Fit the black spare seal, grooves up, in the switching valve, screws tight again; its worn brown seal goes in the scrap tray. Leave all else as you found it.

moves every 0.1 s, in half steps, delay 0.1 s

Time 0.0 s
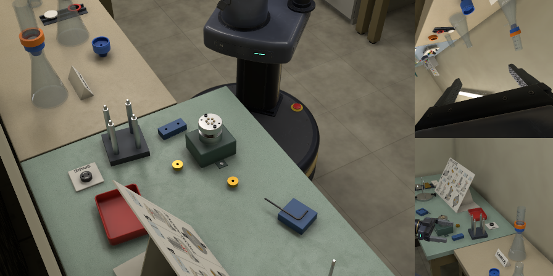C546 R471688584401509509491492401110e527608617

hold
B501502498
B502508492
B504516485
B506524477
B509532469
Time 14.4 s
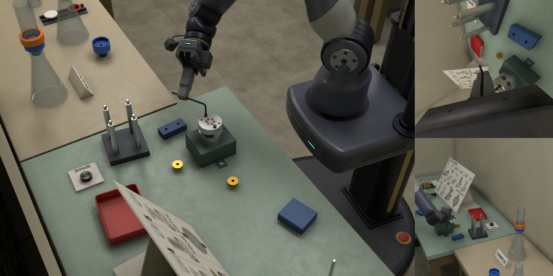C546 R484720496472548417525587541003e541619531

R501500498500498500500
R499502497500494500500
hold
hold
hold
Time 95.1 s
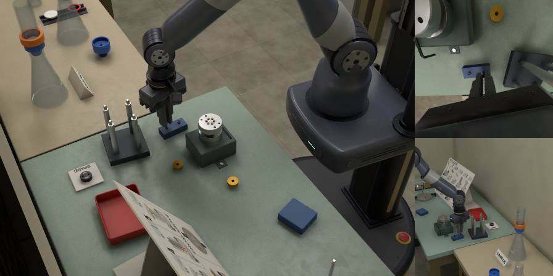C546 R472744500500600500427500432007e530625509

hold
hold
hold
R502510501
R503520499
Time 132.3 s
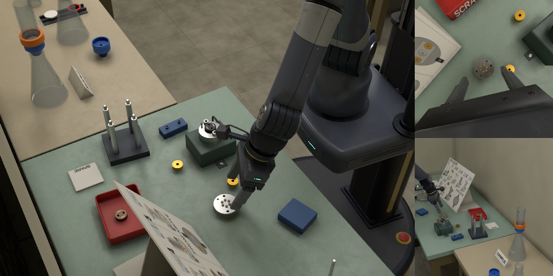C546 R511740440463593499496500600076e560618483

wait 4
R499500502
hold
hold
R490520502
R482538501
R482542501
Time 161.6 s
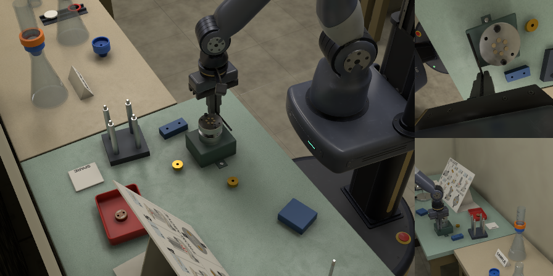C546 R503735502500600500412500453004e554613511

R501416498500494500500
R497438488500468500500
R493462475500438500500
R491484466500420500500
R492496464500414500500
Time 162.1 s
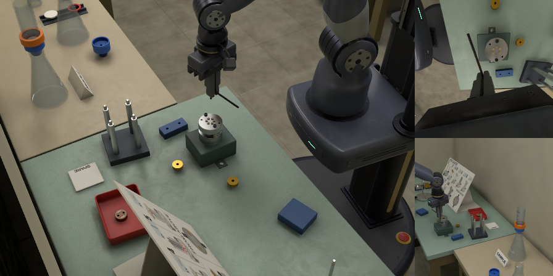C546 R501718497500600500438500422004e567610513

R491502466500414500500
R491504466498416499500
R495508476498442499500
R498510490500472500500
R499508497499490502500
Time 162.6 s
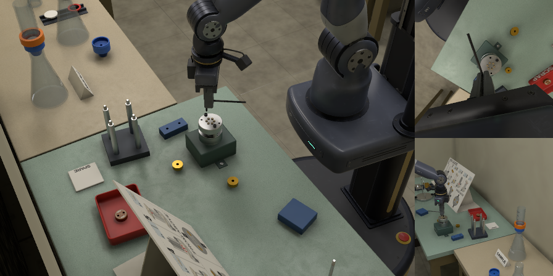C546 R500720490500600500493500400004e563611510

hold
R500498500500500500500
hold
hold
R501502503
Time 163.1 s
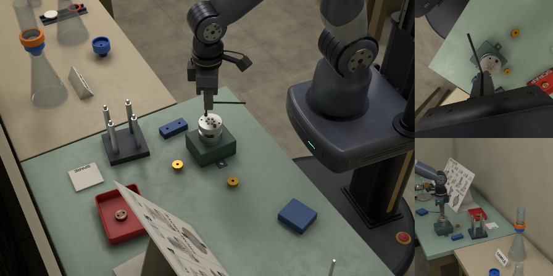C546 R499720489500600500494500400004e563611510

R501506503
R499508502
R499510502
hold
hold
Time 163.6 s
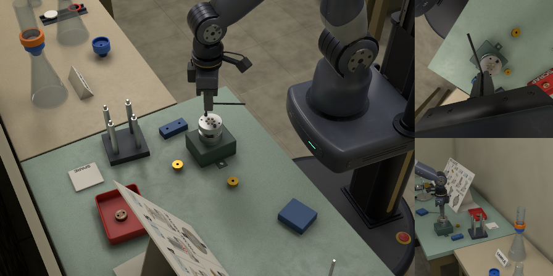C546 R499721490500600500494500400004e562611510

R502502501
R501498503
R500496500
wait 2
R502500501
R502504501
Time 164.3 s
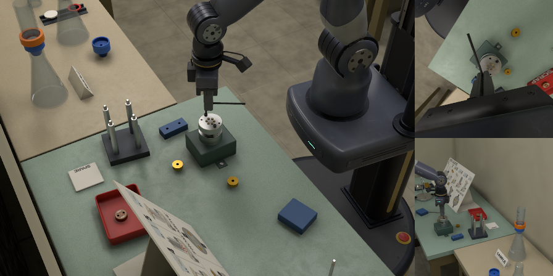C546 R499721489500600500494500400004e562611510

R499508502
R499506502
hold
R499506502500498500500
hold
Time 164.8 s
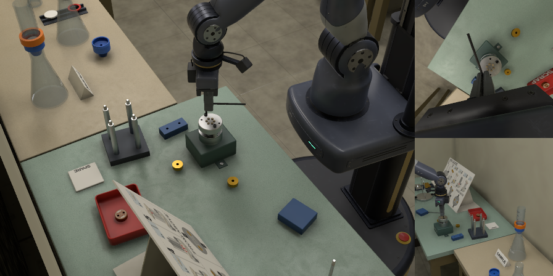C546 R499721489500600500495500400004e562611510

R499506502500500500500
hold
R499502502
R500498500
R499496502
R499496502
hold
R500500500
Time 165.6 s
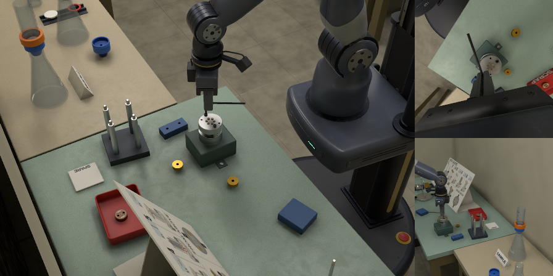C546 R499721490500600500495500400004e562611510

R500506500
R502508501
R502506501
hold
hold
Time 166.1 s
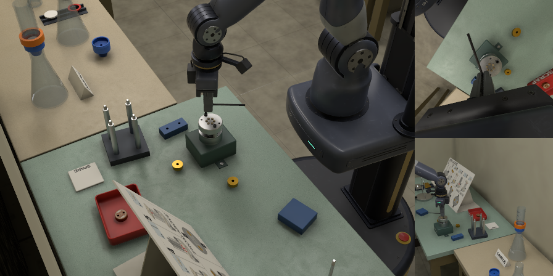C546 R499722489500600500495500400004e562611510

R500500500500524500500
R499500497500552500500
R499500497500580500500
R498500495498600499500
R495500496498612499500
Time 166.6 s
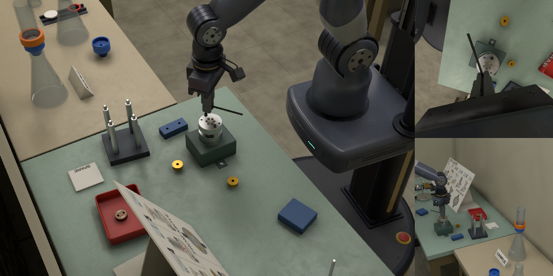C546 R499722489500600500442500419004e561611509

R495500496500614500500
R495500498500614500500
R494500499498614499500
R494500499498614499500
R493500501500614500500
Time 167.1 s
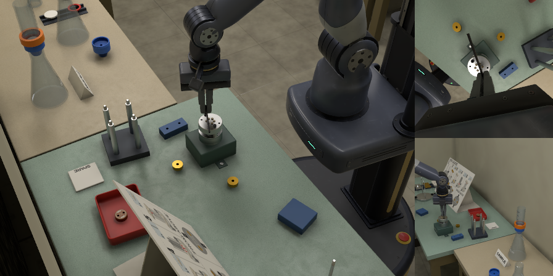C546 R497722488500600500401500513004e560612509

R494500504500616500500
R494500504500616500500
R496500505500614500500
R495500507500612500500
R497500507500614500500
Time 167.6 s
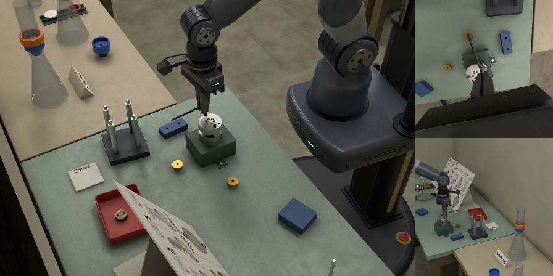C546 R496722489500600500455500589004e559612509

R499500508500614500500
R500500509500616500500
R501500507500614500500
R503500508500614500500
R504500506502614501500
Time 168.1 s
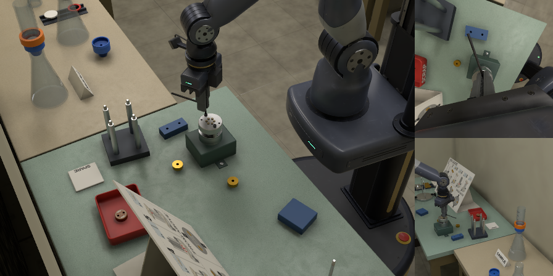C546 R496722491501600500558500582004e559612509

R505500504502614501500
R505500504500612500500
R505500502500612500500
R506500501500614500500
R506500501500614500500
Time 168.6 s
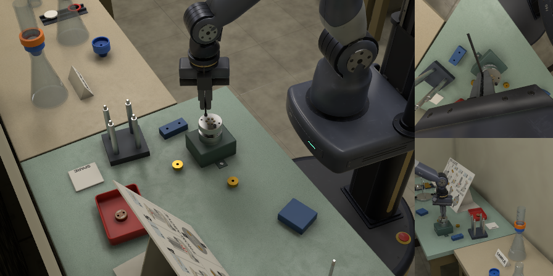C546 R498722491500600500597500477004e561611510

R505500498500610500500
R505500498501588498500
R503500499500564500500
R502500501500536500500
hold
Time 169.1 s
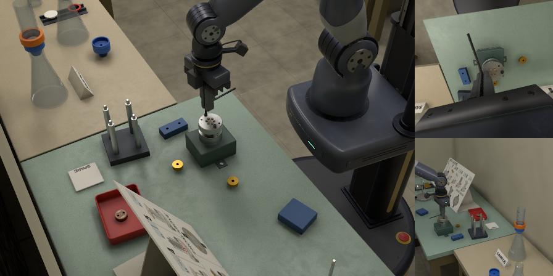C546 R499722491500600500559500419004e561611510

hold
R499494502500490500500
R499490502500480500500
R498490504500464500500
R498494504500446500500
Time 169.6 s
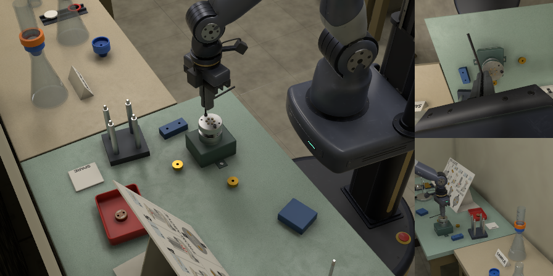C546 R499721491500600500570500428004e562611510

R497496503500422500500
R495498502499402502500
R495500502499392502500
R495500502500390500500
R494500499500390500500
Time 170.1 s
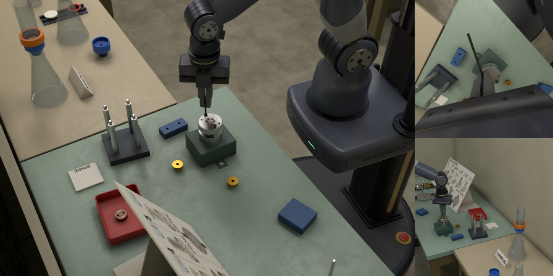C546 R497720491500600500599500510004e561611510

R495500498500388500500
R496498498500386500500
R497498497499386502500
R498500495499388502500
R498500495500388500500
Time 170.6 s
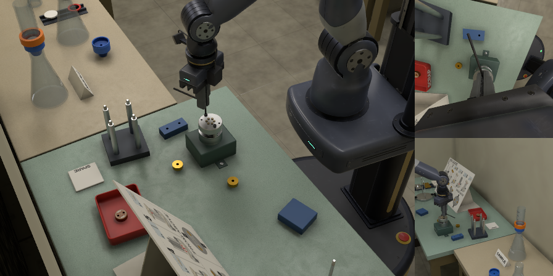C546 R496721490500600500539500592004e560611510

R498498495500390500500
R500498496500388500500
R502500495499388502500
R504500495499390502500
R506500496500388500500
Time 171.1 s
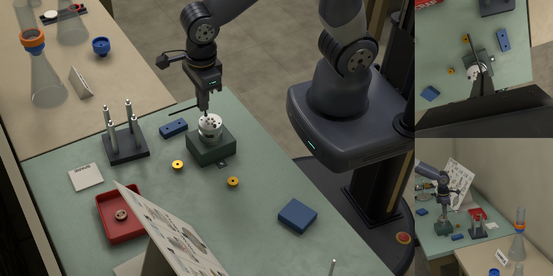C546 R496721489500600500448500585004e560611509

R505498498502388501500
R505498498499388502500
R507500499500390500500
R506500501500388500500
R505500502500388500500
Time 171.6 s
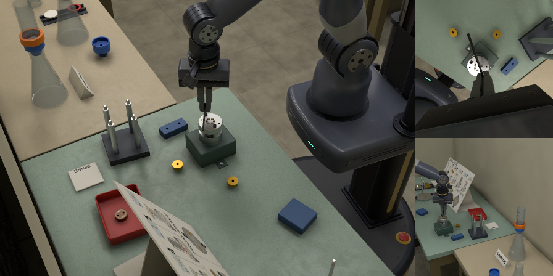C546 R498721488500600500401500486004e561611509

R507498505499388502500
R507498505499392502500
R505500504500410500500
R503500503500430500500
R501502503500456500500
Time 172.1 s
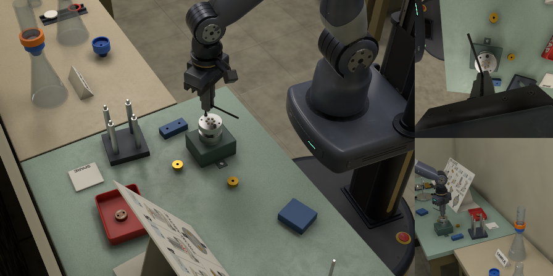C546 R499721489500600500445500416004e562611510

R501504503500474500500
R501508503500484500500
R501510503500488500500
R502508501500492500500
hold
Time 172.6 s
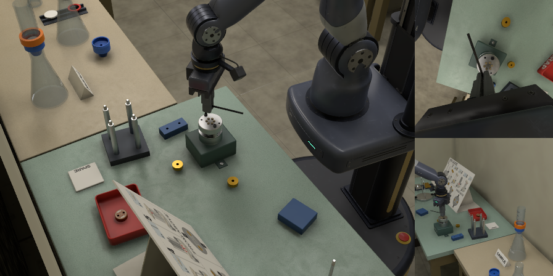C546 R499722489500600500464500407004e561611510

R500502500
hold
R500502500500504500500
R500502500500524500500
R498500499500548500500
R499500497500576500500
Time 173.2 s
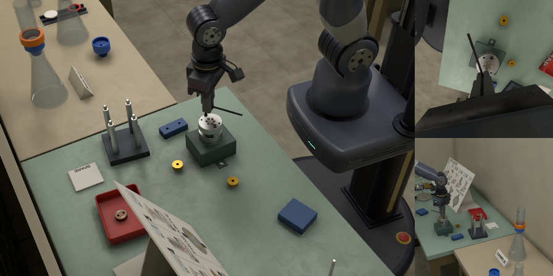C546 R499722489500600500454500411004e561611509

R497500497500598500500
R495500498500606500500
R495500498498606499500
R494500499500610500500
R495500502500608500500
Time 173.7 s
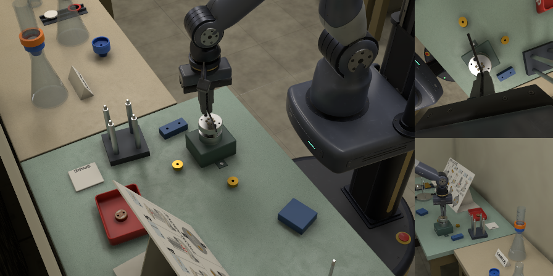C546 R498722488500600500401500485004e560611509

R495500502500608500500
R494500504500606500500
R496500505500606500500
R496500505500606500500
R498500505500608500500
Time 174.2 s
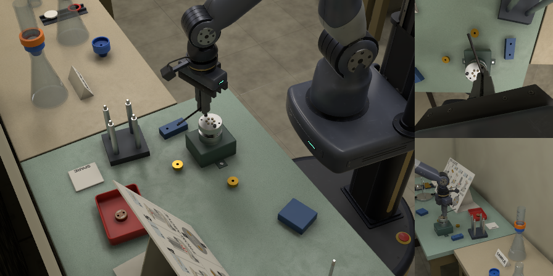C546 R496722489500600500444500583004e559612509

R497500507500608500500
R499500506500608500500
R499500506500608500500
R501500507500608500500
R501500507500608500500
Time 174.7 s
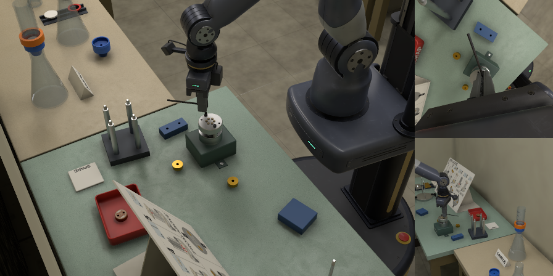C546 R496722490500600500542500591004e559612509

R504500506500608500500
R504500506500608500500
R505500504500610500500
R505500502500606500500
R505500502500608500500
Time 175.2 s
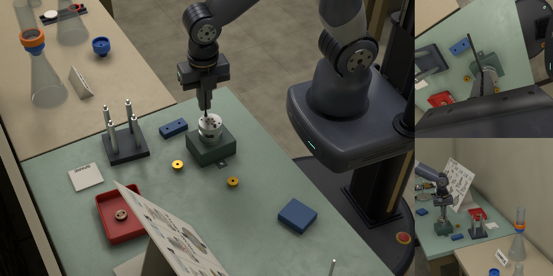C546 R497722491500600500598500522004e560611510

R506500501500608500500
R504500500500608500500
R505500498501606498500
R503500497501586498500
R503500499500562500500
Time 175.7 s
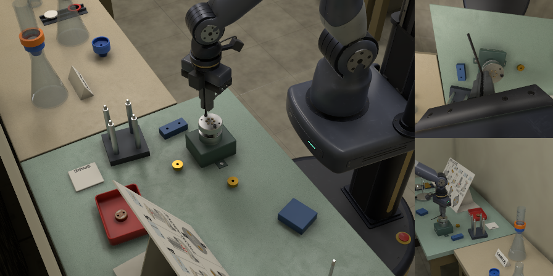C546 R499722491500600500572500430004e561611510

R502494501
R499488502500504500500
R499490502500496500500
hold
hold
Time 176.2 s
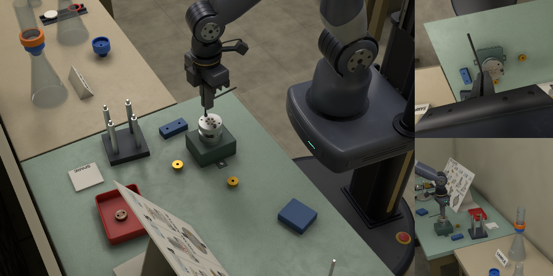C546 R499721491500600500558500419004e562611510

R501498503500476500500
R499498502500448500500
R497498503500420500500
R494498504500398500500
R494498504499390502500
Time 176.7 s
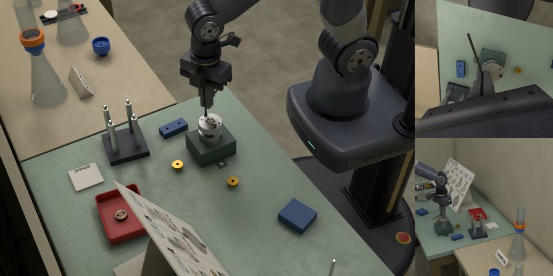C546 R498721491500600500588500453004e562611510

R495500502499388502500
R496500500500388500500
R495500498500388500500
R495500496500388500500
R497500497499386502500
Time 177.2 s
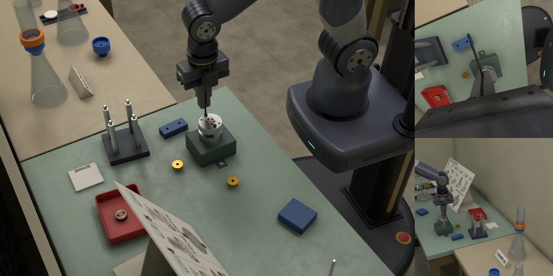C546 R496721491500600500577500563004e560611510

R497498497499388502500
R498498495500388500500
R500500496502386501500
R500500496500388500500
R502498495500388500500
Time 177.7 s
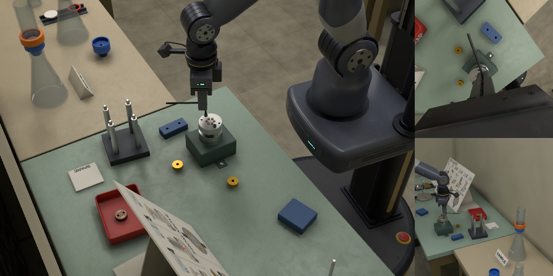C546 R496721489500600500482500598004e560612509

R504498495500386500500
R506500496499388502500
R506500496499388502500
R505498498500386500500
R504498500500388500500
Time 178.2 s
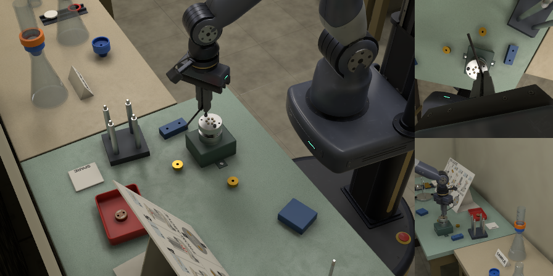C546 R497721488500600500405500532004e561611509

R506500501500386500500
R508500501500388500500
R507500503500386500500
R505500504499392502500
R504500506499408502500
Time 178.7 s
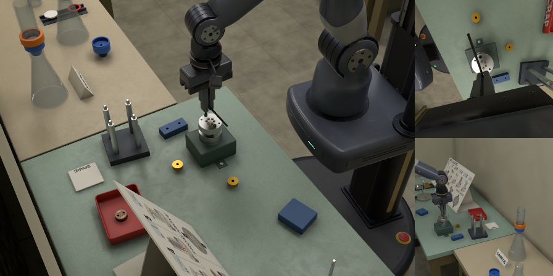C546 R499721488500600500420500440004e561611509

R502500505500430500500
R501500503500456500500
R501504503500474500500
R502508501500484500500
R502510501500486500500
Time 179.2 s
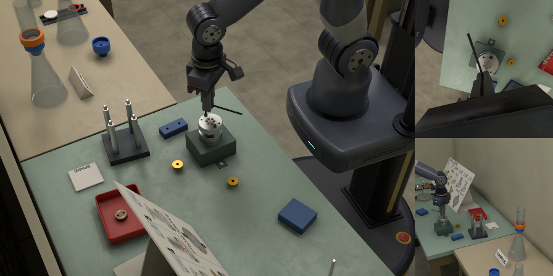C546 R499722489500600500459500409004e561611510

hold
hold
hold
R500500500500524500500
R498500499500550500500
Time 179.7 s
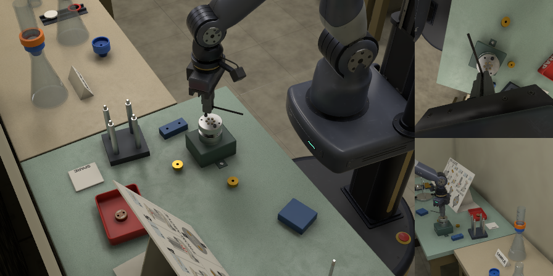C546 R499722489500600500460500408004e561611510

R499500497500578500500
R497500497500600500500
R495500498498608499500
R495500498498610499500
R494500499500614500500
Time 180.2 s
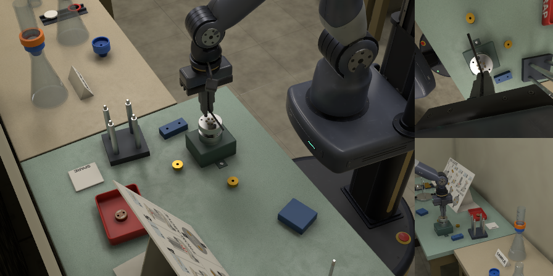C546 R498722488500600500402500479004e560611509

R496500500500610500500
R495500502498610499500
R494500504498614499500
R496500505500612500500
R498500505500610500500
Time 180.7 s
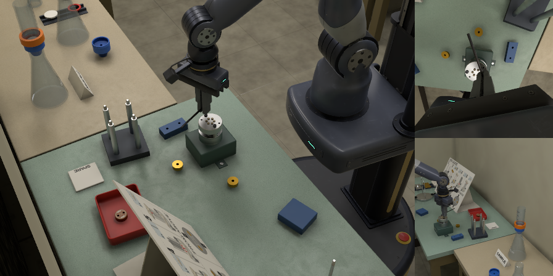C546 R496722488500600500426500568004e559612509

R498500505500610500500
R499500506500612500500
R499500506500612500500
R501500507498612499500
R501500507498610499500
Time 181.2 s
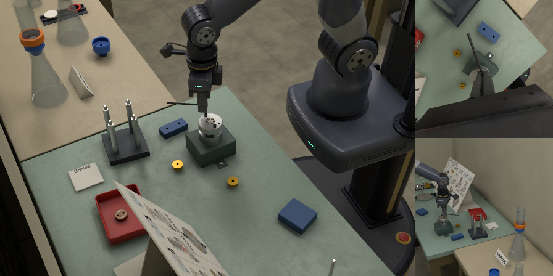C546 R496723490500600500522500598004e559612509

R504500506500612500500
R505500504500610500500
R505500504500610500500
R505500502498612499500
R505500502500608500500
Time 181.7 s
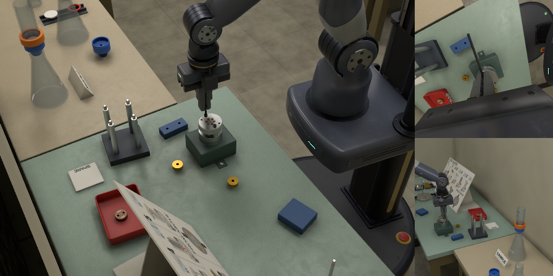C546 R497723491500600500596500529004e560611510

R506500501500588500500
R504500502500562500500
R502500501500532500500
hold
hold
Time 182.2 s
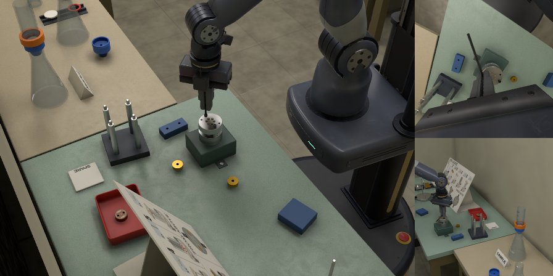C546 R498723491500600500595500470004e561611510

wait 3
R499502502
hold
hold
R499494502500492500500
R499486502500480500500
R497486501500464500500
R497492501500446500500
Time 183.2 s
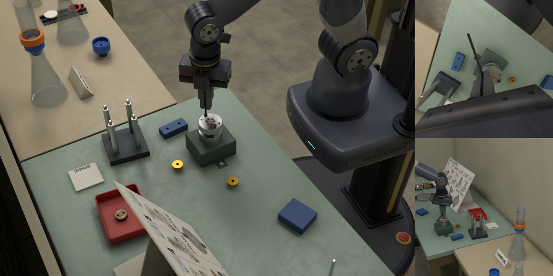C546 R498721491500600500597500477004e561611510

R496498498500420500500
R497500497500400500500
R499498493500388500500
R500498491500388500500
R500498489500384500500
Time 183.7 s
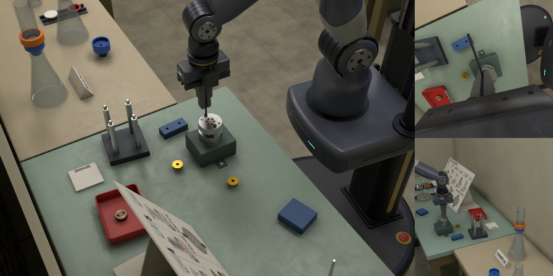C546 R497720490500600500585500553004e561611510

R501498487500386500500
R505496485500386500500
R505496483500386500500
R507498484499384502500
R510500482498386499500
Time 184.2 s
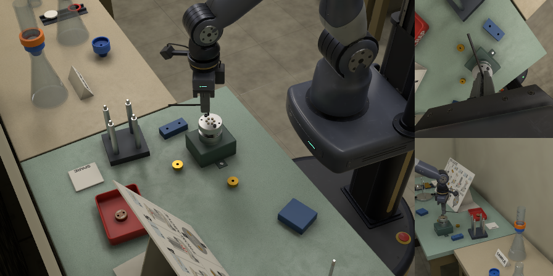C546 R497720486500600500493500600004e561611509

R512498483500388500500
R511500485500386500500
R513500486500384500500
R512502488500384500500
R513500490499386502500
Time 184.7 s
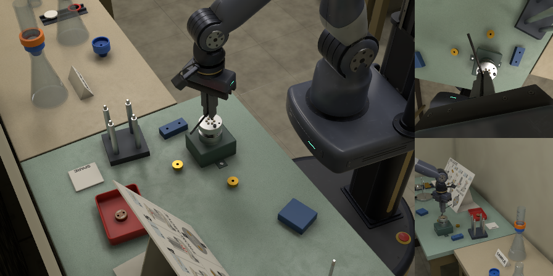C546 R501720481500600500405500530004e562611508

R512500492500386500500
R511502494500384500500
R508502497500384500500
R507500499499386502500
R506500501500392500500
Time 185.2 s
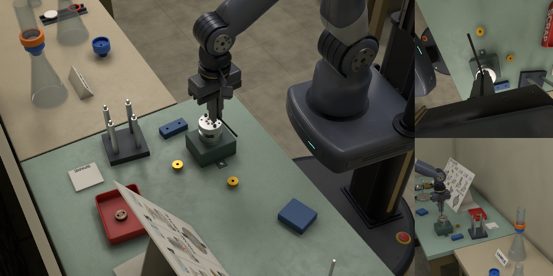C546 R503720479500600500422500438004e563611508

R505500504500410500500
R502500505498430499500
R501500503500454500500
R501504503500474500500
R501508503500484500500
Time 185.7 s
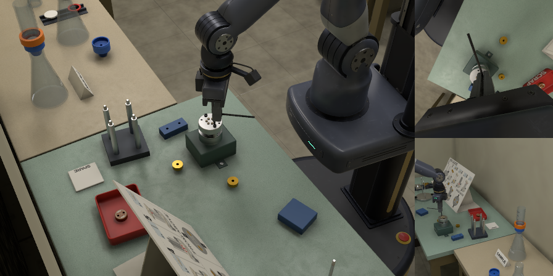C546 R504721480500600500489500401004e564611508

R501510503500488500500
R499508502500492500500
R499506502
hold
hold
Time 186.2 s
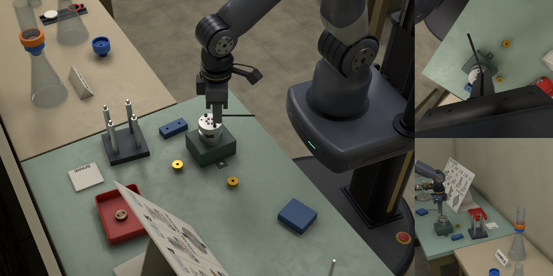C546 R504722480500600500497500400004e563611508

R500502500500524500500
R498502499500552500500
R499502497500580500500
R497502497500604500500
R495502496500614500500
